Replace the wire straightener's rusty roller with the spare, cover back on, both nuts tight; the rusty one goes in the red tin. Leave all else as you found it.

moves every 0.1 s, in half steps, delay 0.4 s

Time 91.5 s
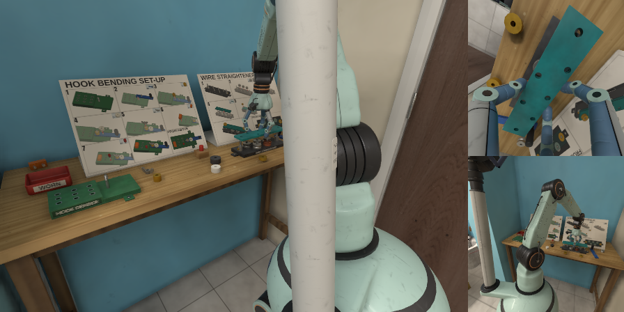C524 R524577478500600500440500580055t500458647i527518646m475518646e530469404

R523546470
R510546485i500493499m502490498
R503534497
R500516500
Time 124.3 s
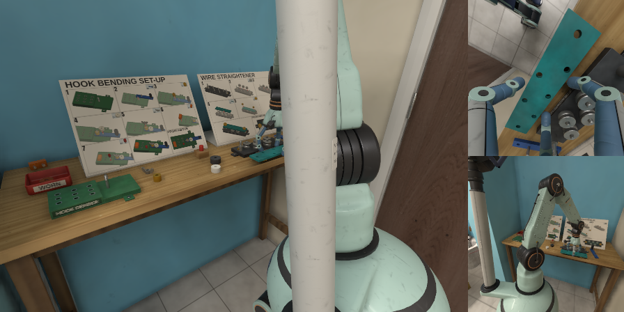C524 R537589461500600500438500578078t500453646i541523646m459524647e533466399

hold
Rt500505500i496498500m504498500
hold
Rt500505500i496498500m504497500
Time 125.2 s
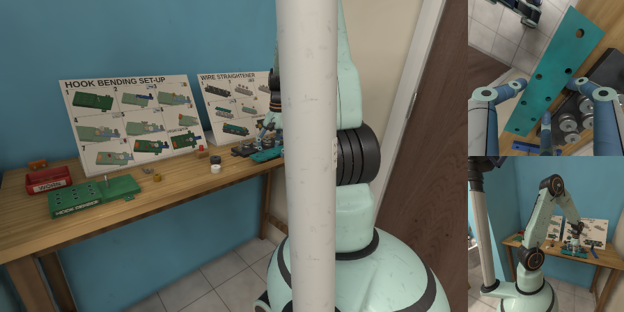C524 R537590460500600500438500578068t500458646i537521646m463521647e533466399

Ri501500500
Ri500499500m501499499
Rt500504500i496497499m504496499
Rt500508499i491494498m509494497
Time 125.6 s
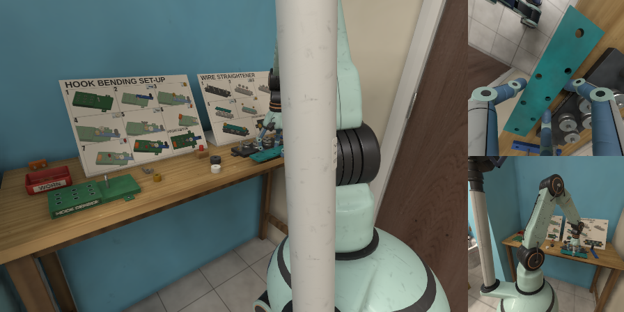C524 R537590461500600500438500578063t500456646i533519647m468519647e533466399

Rt500510498i488493497m512492496
Ri491494498m509493497
R500494500t500512498i494493498m506492498
R500482500
R499462502t500511498i494493498m506493498
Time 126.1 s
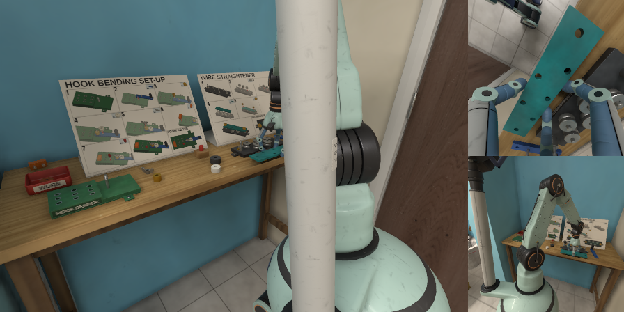C524 R537590461500600500438500578056t500457647i528518646m474518646e533466399

R496442505
R486440517
R470460538
R460480556500502500500
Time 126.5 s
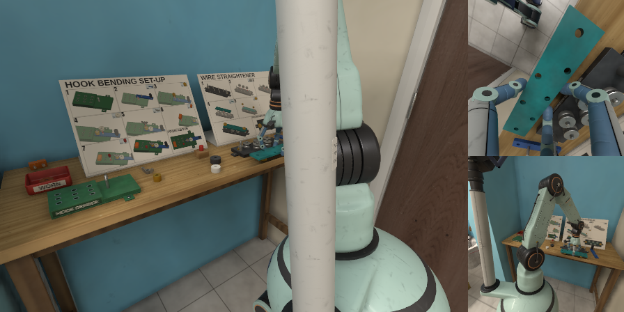C524 R537588460500600500438500578053t500458647i525518645m475518646e533466398

R457496563
R457504556500502500500
R465504547502502501500
R477502530502502501500
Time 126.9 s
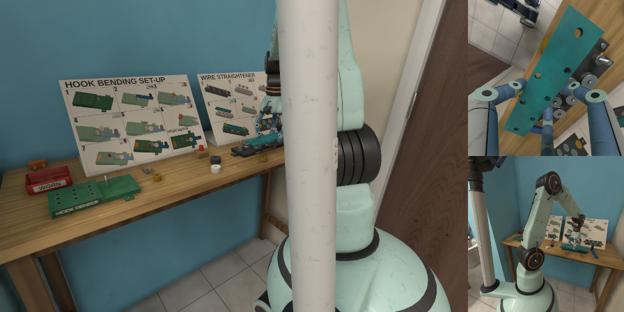C524 R531577468500600500438500579052t500457647i524518645m476518645e532465397

R490500515i496493498m505492498
hold
R500498500
hold
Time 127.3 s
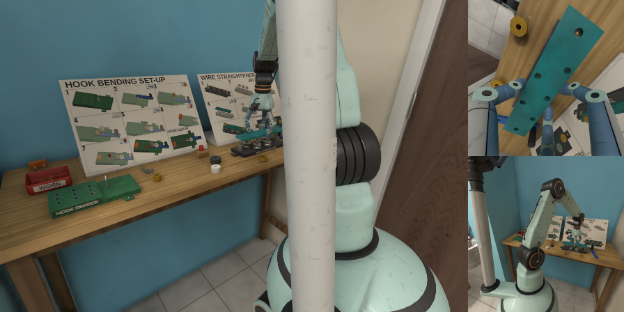C524 R524578478500600500440500580052t500458647i524518645m476518645e530470405

hold
R499500502m504491497
R499502502498500499500
R499506502
R499508502497500500500
R500512500
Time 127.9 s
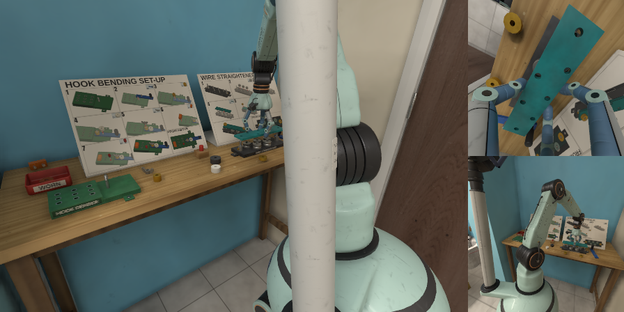C524 R523578479500600500440500580052t500457647i524518645m477518646e530470405

R500516500498500499500
R500516500i497492498
R500514500
R500514500
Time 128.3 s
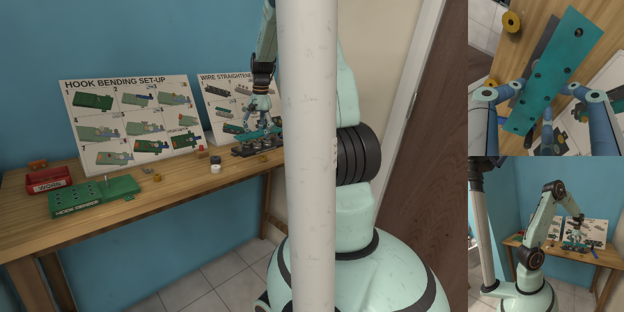C524 R523579479500600499440501580052t500457647i524518645m477517645e529471406

R500516500
R500514500
R500510500
Rm503491498
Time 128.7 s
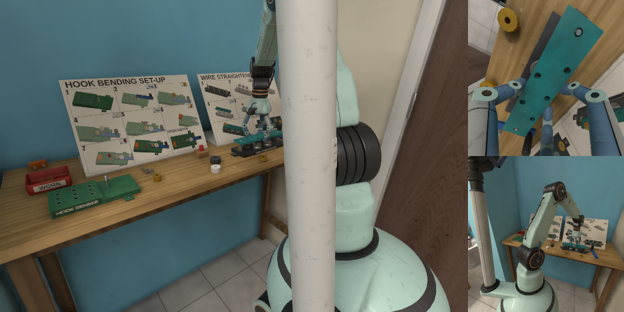C524 R523583479501600498440502580052t500457647i524517645m477517645e529472408

hold
hold
hold
hold
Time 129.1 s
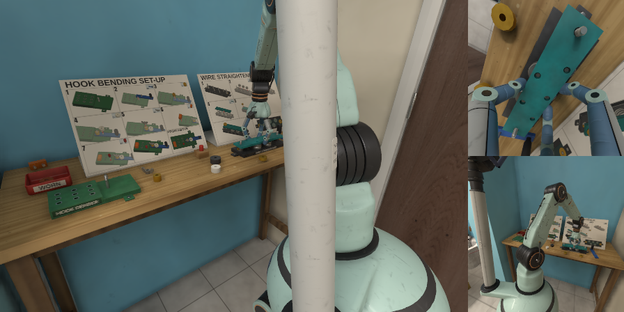C524 R523586479501600498440502580052t500457647i524517645m477517645e529473410

R500502500t500506499i499496499m501495499
Rt500499500i499500500m501500500
Rt500498500i502501500m498501500
Rt500496500i504502500m496502500
Rt500491500i515507501m485507501
Rt500493500i516507501m482507501
Rt500499500i511504501m488504501
Rt500505500
hold
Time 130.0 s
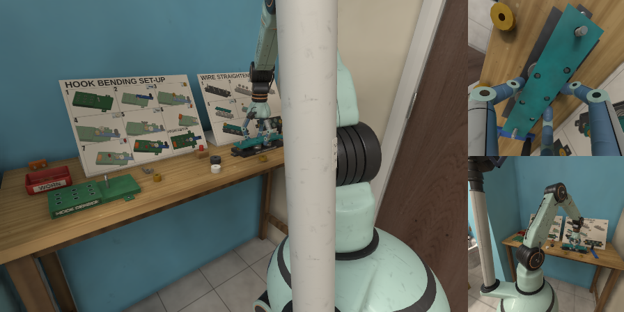C524 R523586479501600498440502580064t500451647i530520646m471520646e529473410

hold
R500492500
R500478500
R504458498506492500500
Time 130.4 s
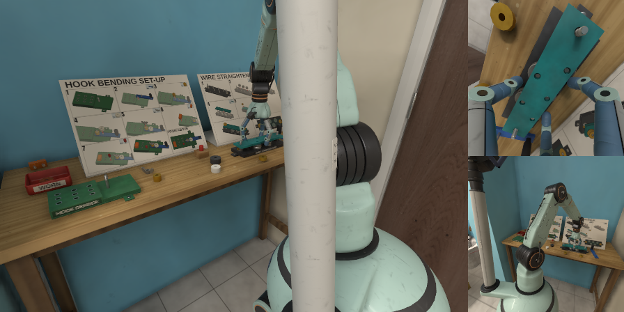C524 R523586479501600498440502580079t500451647i540524647m459524647e529473410

R512434495514480499500
R527430487521456497500
R545448478522428493500
R559470474520410486500
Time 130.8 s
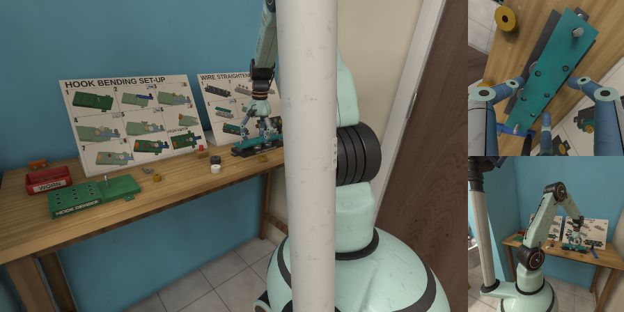C524 R523583479501600499439501579078t500453647i540524647m459524647e529472409

R562490474517406480500
R565504474515404476500
R569516472512402474500
R565522474508412472500
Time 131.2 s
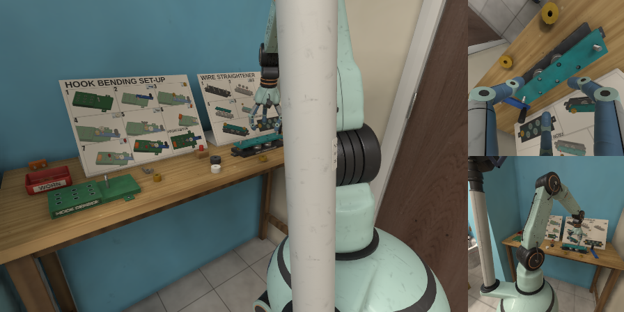C524 R532570476501599517408494539078t500453647i540524647m459524647e532463391

R554524480504430477500
R537520487500454484500
R518510494499478492500
R505504497
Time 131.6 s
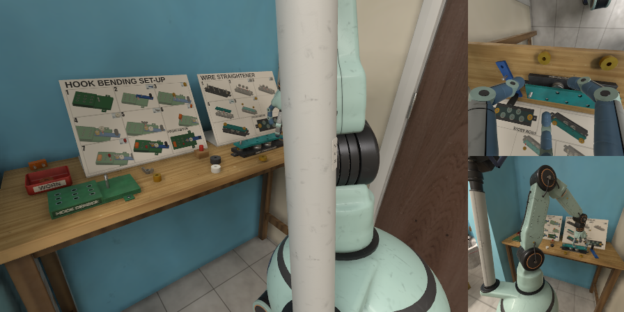C524 R545572471501596527403507477078t500453647i540524647m459524647e534460385

hold
hold
hold
hold
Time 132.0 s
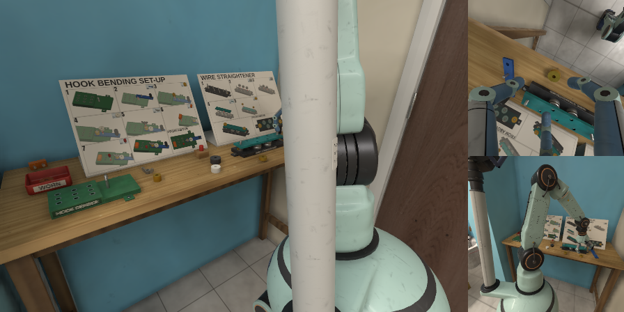C524 R552576469501596528415516450078t500453647i540524647m459524647e536460385

hold
R500506500494498500500t500512500i490494500m510494500
R502512501487498500500
R502520501482500500500t500512500i490494500m510493500
R500526503477502502500t500501500i497498500m504497500
R500528503475500502500t500505499i494496499m505497499
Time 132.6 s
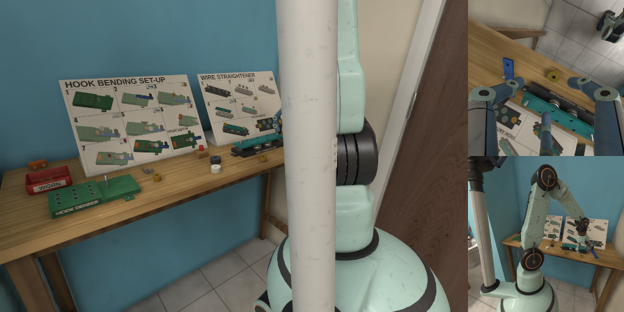C524 R552576468501596527415515449073t500456647i539523647m461523647e536460386

R500526503477500502500t500506500i496497500m504498500
R499522502483500501500t500505500i496497500m504498500
R499518502487500500500t500501500i497499500m503499500
R500522500492500501500t500505499i492496498m508496498
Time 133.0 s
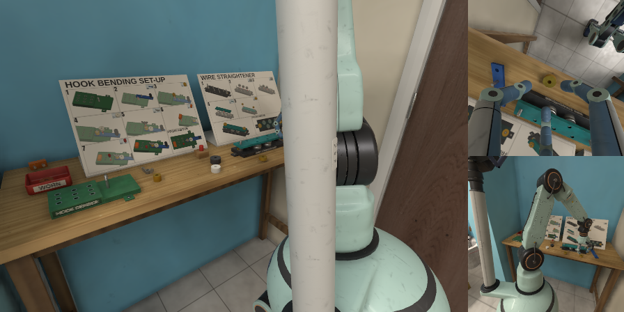C524 R552580468501599513415508448054t500465647i530518647m470517647e537463393

R502526501t500501500i499500500m501499500
R502526501
R501522498
R500518500
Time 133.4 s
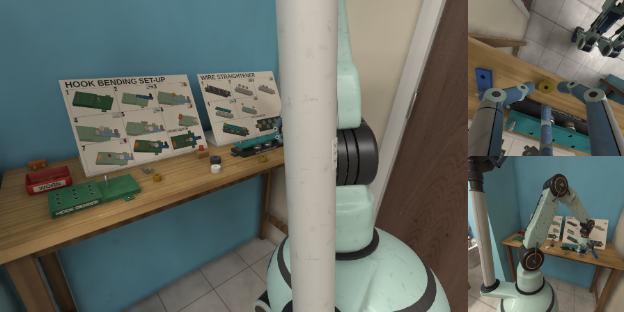C524 R552585468501600501415501447043t500470647i525515647m475515646e538467402

R500514500i501500500
R500508500
R500504500
hold
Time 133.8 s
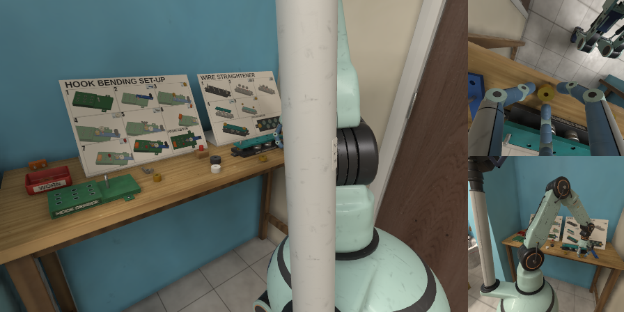C524 R552590468500600500415500447040t500471647i524514646m476514646e538469405

hold
hold
Rt500505500i496498500m504498500
hold
